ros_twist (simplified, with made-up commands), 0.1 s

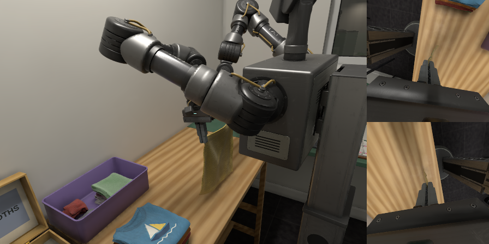R 312 -118 274, -19 -1 -98, -98 -9 19, 3. L 291 133 275, -19 -1 -98, 98 9 -19, 3. Base. Camera -161 784 662, 59 -71 -37, -78 -63 -4

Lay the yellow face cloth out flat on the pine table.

right_twist: {linear: {x: 0.036, y: 0.003, z: -0.055}, angular: {x: 0.00, y: 0.00, z: 0.00}}
right_gripper: {position: 0.004}
left_twist: {linear: {x: 0.038, y: 0.009, z: -0.057}, angular: {x: 0.00, y: 0.00, z: 0.00}}
left_gripper: {position: 0.004}
cmd_vel: {linear: {x: 0.000, y: 0.000}, angular: {z: 0.00}}
